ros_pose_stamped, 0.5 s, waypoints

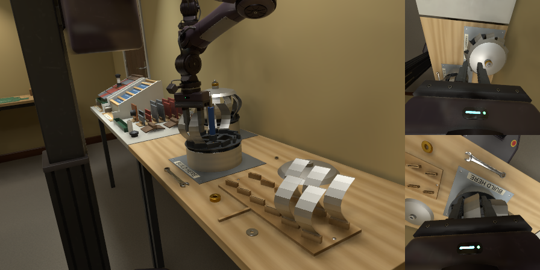R 290 -29 921, 0 -3 -100, -50 87 -3, 42. L 496 358 1132, 0 0 -100, 100 0 0, 22. Base. Camera -114 -897 1183, 42 86 -29, 88 -46 -8
right_pose: {position: {x: 0.2896, y: -0.0289, z: 0.9215}, orientation: {x: 0.258, y: -0.966, z: 0.014, w: 0.005}}
right_gripper: {position: 0.0419}
left_pose: {position: {x: 0.4957, y: 0.3583, z: 1.1316}, orientation: {x: -0.709, y: -0.706, z: 0.003, w: 0.000}}
left_gripper: {position: 0.0215}
base: {forward: 0.0000, left: 0.0000, turn_left: 0.000}

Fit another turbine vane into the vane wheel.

right_pose: {position: {x: 0.2897, y: -0.0307, z: 0.9906}, orientation: {x: 0.258, y: -0.966, z: 0.015, w: 0.004}}
right_gripper: {position: 0.0449}
left_pose: {position: {x: 0.4956, y: 0.3584, z: 1.1317}, orientation: {x: -0.708, y: -0.706, z: 0.003, w: 0.001}}
base: {forward: 0.0001, left: 0.0000, turn_left: 0.000}
